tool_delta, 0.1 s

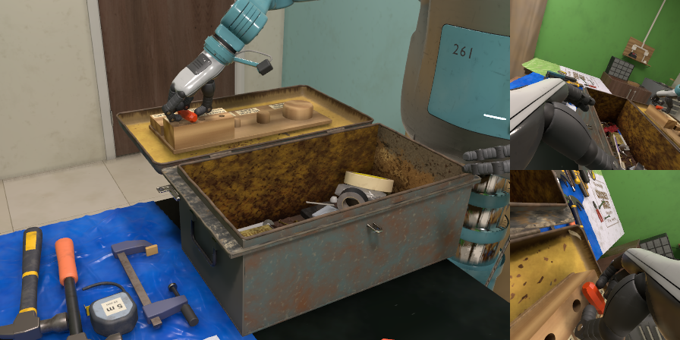R -129 375 953, -21 94 26, -77 0 -64, 18, tips 17 24 106, 17 70 108, 6 43 74. L 357 316 683, -60 39 70, 79 12 61, 96, tips 15 12 123, 21 -106 124, 4 -106 125. Base. Camera 1321, 1 45 89, 100 -2 0

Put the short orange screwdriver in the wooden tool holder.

R499499499500500500495t501504500i501495500m500500500 L500500500 B500500500
